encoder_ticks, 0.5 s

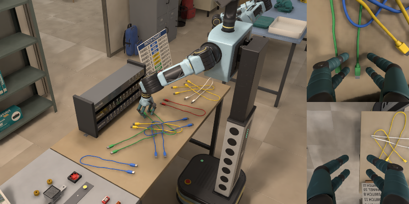R joints 42 118 -66 134 92 -62 -70, 272 -422 236, 0 0 -100, 0 100 0, 37, tips 19 -27 131, 19 27 131, -19 27 131, -19 -27 131. L joints 62 45 -103 91 66 -60 -56, 424 216 21, 0 1 -100, 37 93 1, 38, tips 19 27 131, 19 -27 131, -19 -27 131, -19 27 131. Torso joints 825. Base. Camera -419 1483 1219, 43 -69 -59, -85 -53 0
2529,3387,1301,3575,3092,1342,1257,37,19,-27,131,19,27,131,-19,27,131,-19,-27,131,2750,2559,882,3086,2798,1370,1406,38,19,27,131,19,-27,131,-19,-27,131,-19,27,131,825,0,0,2048

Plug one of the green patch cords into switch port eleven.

2529,3385,1302,3574,3092,1341,1257,38,19,-27,131,19,27,131,-19,27,131,-19,-27,131,2740,2550,880,3068,2794,1381,1404,38,19,27,131,19,-27,131,-19,-27,131,-19,27,131,825,0,0,2048
